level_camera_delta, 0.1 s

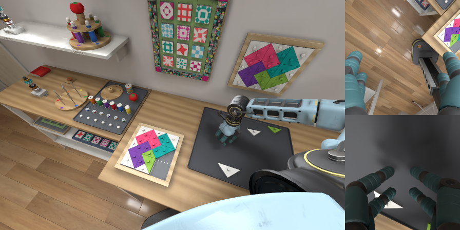R 259 613 324, 4 99 -10, 91 1 41, 21, tips 19 -19 131, 19 19 131, -19 18 131, -19 -18 131. L -515 132 175, 0 100 0, 93 0 36, 112, tips 19 66 131, 19 -66 131, -19 -66 131, -19 66 131. Base. Head -21 52. Camera 684, 0 79 61, 100 0 0

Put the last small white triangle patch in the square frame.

R573500522501499499501t500499500i500500499m500500500r500501500 L500500500500500500500 B500500500
